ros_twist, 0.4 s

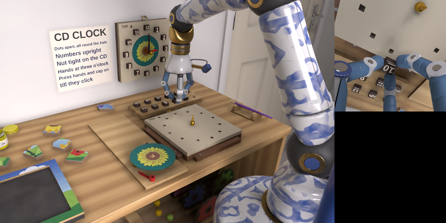R 515 17 93, 1 1 -100, 2 100 1, 21, tips 0 -18 145, 16 9 146, -16 9 146. Base. Camera -166 559 489, 71 -53 -46, -58 -81 3

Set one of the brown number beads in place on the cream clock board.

twist: {linear: {x: -0.097, y: 0.159, z: -0.008}, angular: {x: 0.00, y: 0.01, z: 0.03}}
gripper: {position: 0.006}
thumb: {thumb_x: 0.000, thumb_y: 0.000, thumb_z: 0.000}
index: {index_x: 0.000, index_y: 0.000, index_z: 0.000}
middle: {middle_x: 0.000, middle_y: 0.000, middle_z: 0.000}
cmd_vel: {linear: {x: 0.000, y: 0.000}, angular: {z: 0.000}}
